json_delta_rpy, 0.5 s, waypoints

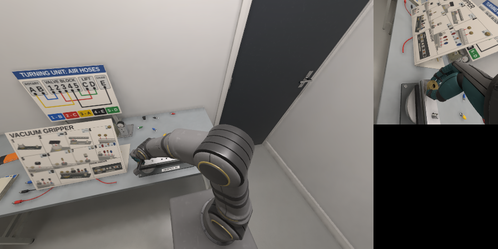R 359 307 936, 0 -1 -100, 70 72 -1, 21, tips 11 23 104, 18 56 105, 4 56 106. Base. Camera 18 142 1518, 68 -15 -72, -21 -98 0

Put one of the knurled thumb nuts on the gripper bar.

{"arm": {"position": {"x": 0.6, "y": 1.5, "z": 0.5}, "rotation": {"roll": -0.1, "pitch": -0.7, "yaw": -43.0}, "grip": 0.07, "thumb": {"thumb_x": 4.0, "thumb_y": 13.7, "thumb_z": -3.0}, "index": {"index_x": -0.8, "index_y": -7.1, "index_z": -1.7}, "middle": {"middle_x": 0.2, "middle_y": -7.3, "middle_z": -2.1}}, "base": {"forward": 0.0, "left": -0.1, "turn_left": 0.0}}
